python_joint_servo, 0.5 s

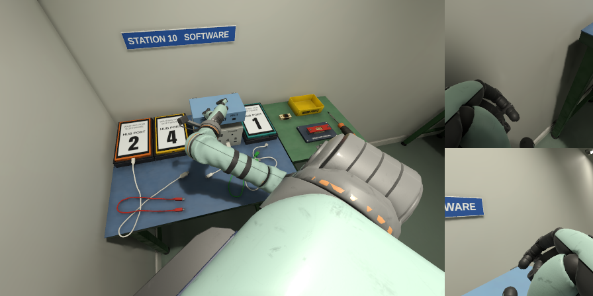R joints 6 25 -19 122 84 115 -96, 434 -377 244, 82 -40 -42, -23 -89 40, 16, tips 14 20 91, 14 59 92, 6 37 62. L joints -48 12 -21 131 8 -53 86, 174 172 7, 19 -58 -80, -69 -66 31, 14, tips 14 -21 90, 14 -58 91, 5 -37 62. Torso joints 335. Base. Head -44 51. Camera 66 -53 657, 42 -43 -80, -69 -72 3
right.servo_j([0.098, 0.441, -0.331, 2.123, 1.457, 2.005, -1.676])
right.gripper.move(0.016)
right.move_thumb(0.014, 0.020, 0.091)
right.move_index(0.014, 0.059, 0.092)
right.move_middle(0.006, 0.037, 0.062)
left.servo_j([-0.840, 0.218, -0.369, 2.287, 0.146, -0.927, 1.506])
left.gripper.move(0.014)
left.move_thumb(0.014, -0.021, 0.090)
left.move_index(0.014, -0.058, 0.091)
left.move_middle(0.005, -0.037, 0.062)
torso.move(0.335)
base.move(0.000, 0.000, 0.000)
head.move(-0.765, 0.897)

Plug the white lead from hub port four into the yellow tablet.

right.servo_j([0.175, 0.954, -0.812, 2.029, 1.798, 1.155, -0.863])
right.move_thumb(0.014, 0.019, 0.090)
left.move_thumb(0.014, -0.020, 0.090)
left.move_index(0.014, -0.059, 0.091)
left.move_middle(0.005, -0.037, 0.063)
head.move(-0.763, 0.897)
